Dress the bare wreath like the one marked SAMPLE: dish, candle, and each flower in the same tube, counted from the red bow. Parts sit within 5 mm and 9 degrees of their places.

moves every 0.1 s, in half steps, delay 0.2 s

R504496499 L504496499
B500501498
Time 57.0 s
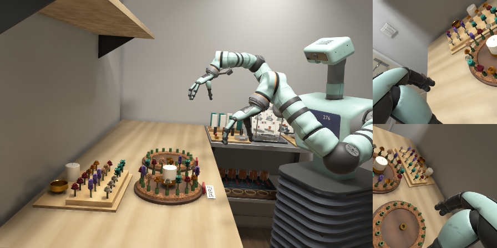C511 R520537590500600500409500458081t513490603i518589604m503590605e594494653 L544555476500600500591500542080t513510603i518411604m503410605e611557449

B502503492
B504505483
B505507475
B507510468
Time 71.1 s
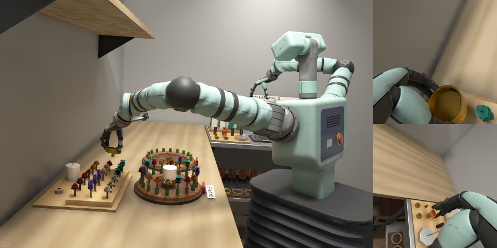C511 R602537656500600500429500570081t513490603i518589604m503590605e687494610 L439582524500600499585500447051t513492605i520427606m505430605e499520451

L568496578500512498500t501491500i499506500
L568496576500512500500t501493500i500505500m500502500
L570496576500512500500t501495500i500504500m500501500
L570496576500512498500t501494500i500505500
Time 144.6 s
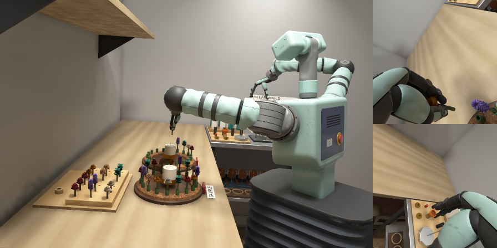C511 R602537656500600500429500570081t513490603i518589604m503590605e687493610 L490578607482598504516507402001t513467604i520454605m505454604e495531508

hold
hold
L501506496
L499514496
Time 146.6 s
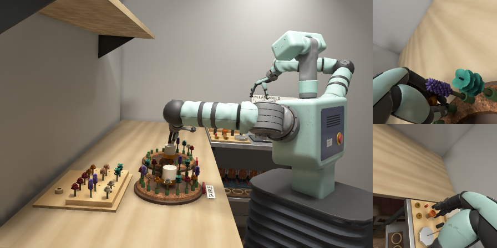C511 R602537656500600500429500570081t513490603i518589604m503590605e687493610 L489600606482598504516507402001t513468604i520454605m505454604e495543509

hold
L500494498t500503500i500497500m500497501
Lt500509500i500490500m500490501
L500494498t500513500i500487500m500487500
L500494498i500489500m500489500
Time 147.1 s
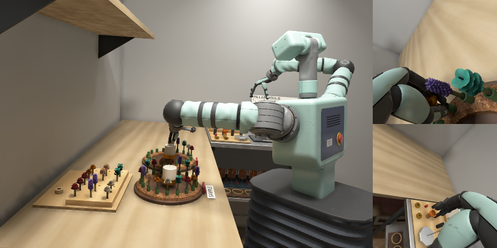C511 R602537656500600500429500570081t513490603i518589604m503590605e687493610 L489599606482598504516507402002t513468604i520454605m505453605e495543509

L501490496t500507500m500494500
L501478496
L500464498
L500448498
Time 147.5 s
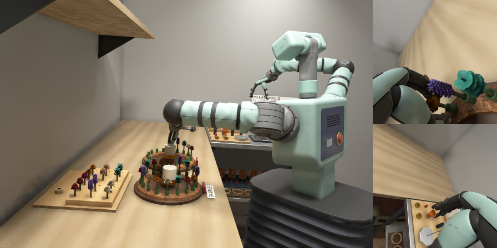C511 R602537656500600500429500570081t513490603i518589604m503590605e687493610 L489599606482598504516507402027t513480604i520441605m505440605e495542508

L499436494e499460496
L491442477500498500500
L477454458500494500500
L464468436500490500500
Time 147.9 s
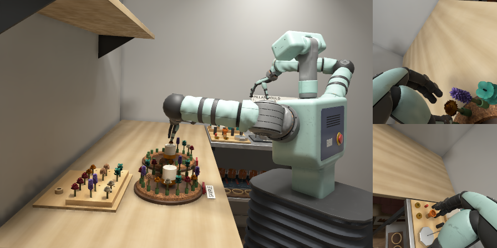C511 R602537656500600500429500570081t513490603i518589604m503590605e687493610 L489588606482598504516507402029t513481604i520440605m505440605e494536507

L452482417500486500500
L448492409500486500500
L448496409498486500500
L448498409498484500500
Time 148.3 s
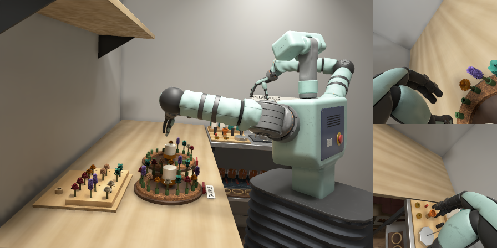C511 R602537656500600499429500570081t513490603i518589604m503590605e687493610 L481581593481598503523508403029t513482604i520440605m505440605e491531495

L447498411500484500500
L447498411500486500500
L449498412498486500500
L450498410498486500500
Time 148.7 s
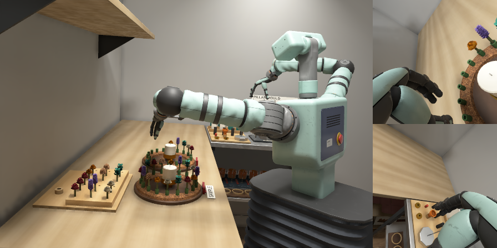C511 R602537656500600500429500570081t513490603i518589604m503590605e687493610 L469581573481598501534508406029t513482604i520440605m505440605e491529477

L448498409498486500500
L449496412500486500500e519484447
L449498412500484500500
L449496412498484500500
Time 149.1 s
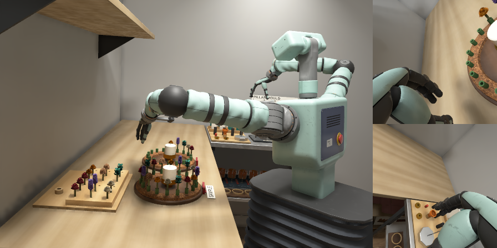C511 R602537656500600500429500570081t513490603i518589604m503590605e687493610 L457581553481598499544507410029t513482604i520440605m505440605e494527462

L449498412498486500500
L449500412500486500500
L449506414500486500500
L455520421500486500500
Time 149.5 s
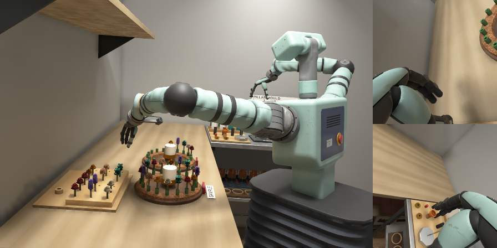C511 R602537656500600500429500570081t513490603i518589604m503590605e687494610 L446581534482598496554507416029t513482604i520440605m505440605e498524451

L464532436500488502500
L479536460
L492532484500498500500
L499516494
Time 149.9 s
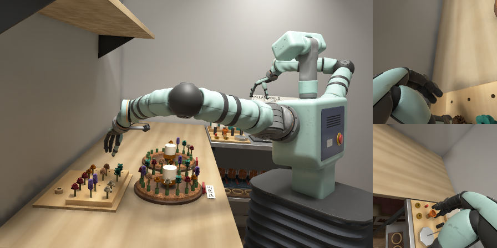C511 R602537656500600500429500570081t513490603i518589604m503590605e687493610 L435586517482598495562507422029t513482604i520440605m505440605e501524445

L500502498
hold
hold
hold
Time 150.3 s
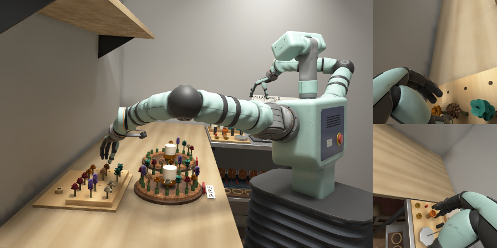C511 R602537656500600500429500570081t513490603i518589604m503590605e687493610 L434591515482598495563507422029t513482604i520440605m505440605e501525445

hold
hold
L504496501
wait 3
L502512499
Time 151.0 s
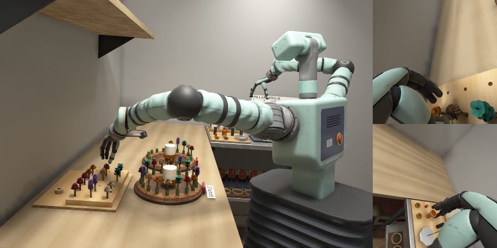C511 R602537656500600500429500570081t513490603i518589604m503590605e687493610 L434591515482598495563507422029t513482604i520440605m505440605e501525445

L502528499
L500542498
L502550499
L502540499
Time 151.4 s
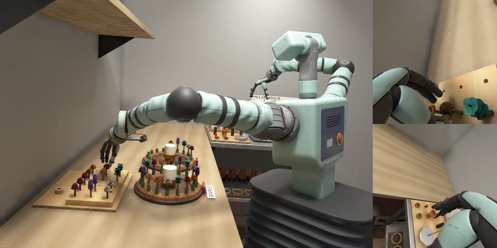C511 R602537656500600500429500570081t513490603i518589604m503590605e687493610 L434595515482598495563507422029t513482604i520440605m505440605e500527446

L502524499
L502510500
hold
hold
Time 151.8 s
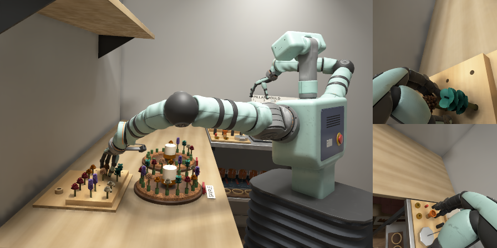C511 R602537656500600500429500570081t513490603i518589604m503590605e687493610 L434604515482598495563507422029t513482604i520440605m505440605e499530448

hold
L502496499t500496500i500504500m500505500
hold
Li500505500m500505500
Lt500497500i500505500m500505500
Lt500497500i500505500m500505500
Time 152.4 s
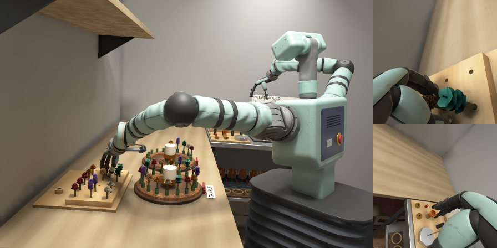C511 R602537656500600500429500570081t513490603i518589604m503590605e687493610 L434604515482598495563507422023t513479604i520443605m505443605e499530448

Li500505500m500505500
Lt500497500i500505500m500505500
Lt500497500i500504500
Lt500497500i500503500
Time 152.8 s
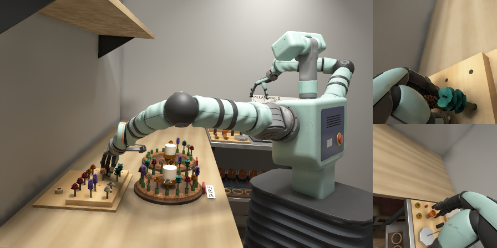C511 R602537656500600500429500570081t513490603i518589604m503590605e687493610 L434604515482598495563507422014t513476604i520448605m505449605e499530448

Lt500496500
hold
Lt499496500
Lt500499500i500501500m500502500
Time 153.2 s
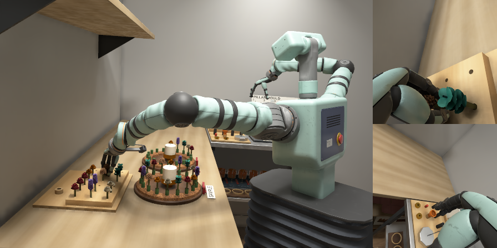C511 R602537656500600500429500570081t513490603i518589604m503590605e687493610 L434604515482598495563507422007t513472604i520453605m505452605e499530448

Lt500499500i499500500m500501500
L502490499t500498499i500501499
L502478499t500499500i500499500m500499500
L502458500i500499500
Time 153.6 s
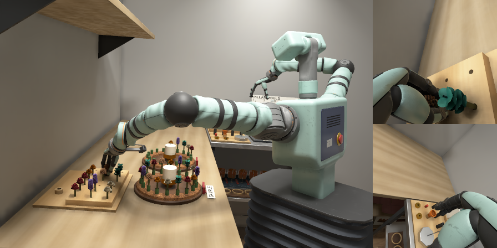C511 R602537656500600500429500570081t513490603i518589604m503590605e687493610 L434604515482598495563507422004t513470604i520453605m505454605e499530448

L502438500i500501500m500501499
L504424501t500499500i500501500
L507420506m500501500
L513426522
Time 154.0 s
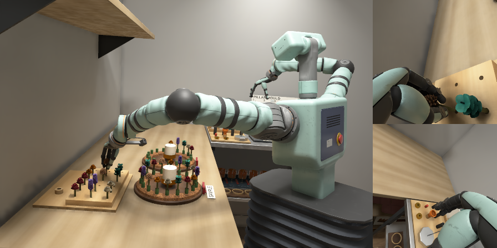C511 R602537656500600500429500570081t513490603i518589604m503590605e687493610 L434596515482598495563507422003t513469604i520453605m505453605e500527446

L526442545498502500500t500499500e497484514
L536460566498504500500t500499500
L542476582500504500500
L546488589500504500500
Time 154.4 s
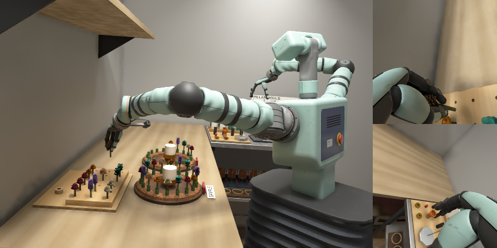C511 R602537656500600500429500570081t513490603i518589604m503590605e687494610 L437581520482598494562507422001t513468604i520454605m505454605e501523446

L550494590500506500500
L550496590502506500500
L548496590502506500500
L548496590500506500500
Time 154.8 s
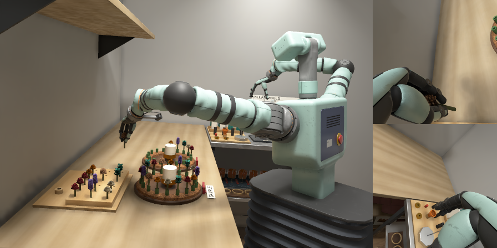C511 R602537656500600500429500570081t513490603i518589604m503590605e687494610 L447578539482598495559506420001t513467604i520454605m505454605e497524455

L548498590500504500500t500501500m500499500e482502576
L549498588502504500500e486504575
L549496588502506500500e489510580
L548496590500506500500t500499500
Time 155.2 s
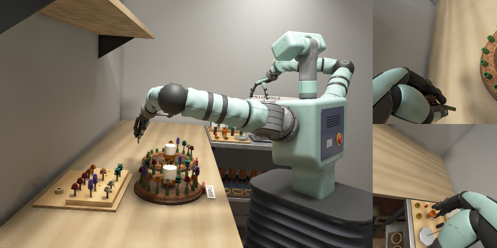C511 R602537656500600500429500570081t513490603i518589604m503590605e687494610 L457578559482598495556506418001t513468604i520454605m505454605e492526470

L548496590500506500500m500501500
L549498588502506500500t500498500
L549498588502506500500
L547502585
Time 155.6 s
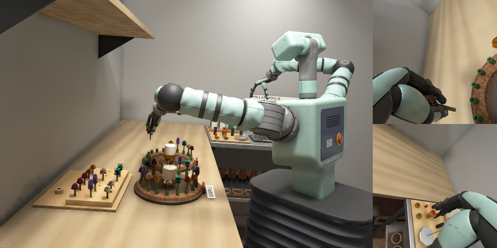C511 R602537656500600500429500570081t513490603i518589604m503590605e687494610 L468578580482598496553506415001t513468604i520454605m505453605e491528487

L544510581501504502500i500501500m500502500
L535518562501504502500t499500500
L520522536
L509518514502502500500
